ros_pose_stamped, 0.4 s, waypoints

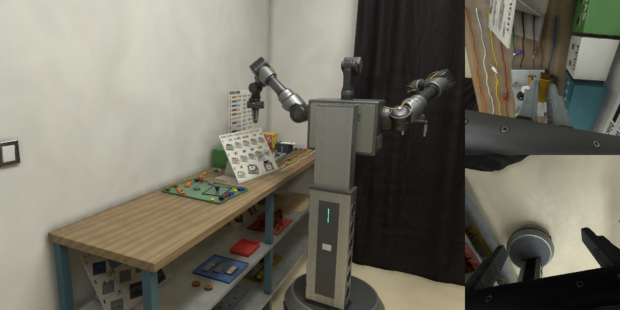R 568 -273 257, 0 0 -100, 0 -100 0, 110. L 312 685 318, 0 0 -100, 10 100 0, 13. Base. Camera -1985 -551 612, 83 51 -20, 53 -85 0
right_pose: {position: {x: 0.5677, y: -0.2729, z: 0.2572}, orientation: {x: 1.000, y: 0.000, z: 0.000, w: 0.001}}
right_gripper: {position: 0.1100}
left_pose: {position: {x: 0.3117, y: 0.6850, z: 0.3177}, orientation: {x: 0.048, y: 0.999, z: 0.000, w: 0.001}}
left_gripper: {position: 0.0133}
base: {forward: 0.0000, left: 0.0000, turn_left: 0.000}

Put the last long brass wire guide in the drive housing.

right_pose: {position: {x: 0.5678, y: -0.2753, z: 0.2566}, orientation: {x: 1.000, y: 0.000, z: 0.000, w: 0.000}}
left_pose: {position: {x: 0.3120, y: 0.6829, z: 0.3197}, orientation: {x: 0.048, y: 0.999, z: 0.001, w: 0.002}}
left_gripper: {position: 0.0000}
base: {forward: 0.0766, left: -0.0071, turn_left: -0.195}
